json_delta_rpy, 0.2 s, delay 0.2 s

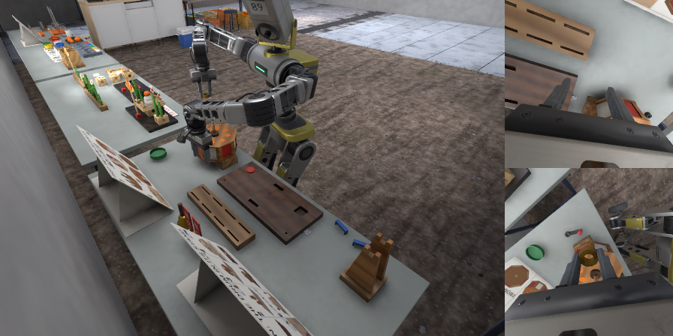R 305 -198 259, 0 0 -100, -100 9 0, 31. L 440 130 151, 0 -1 -100, 34 -94 0, 66. Base. Camera 623 1008 800, -33 -70 -63, -90 43 -1

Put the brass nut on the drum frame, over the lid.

{"right": {"position": {"x": 4.1, "y": 22.6, "z": 26.6}, "rotation": {"roll": 0.0, "pitch": 0.0, "yaw": 14.7}, "grip": 0.19}}
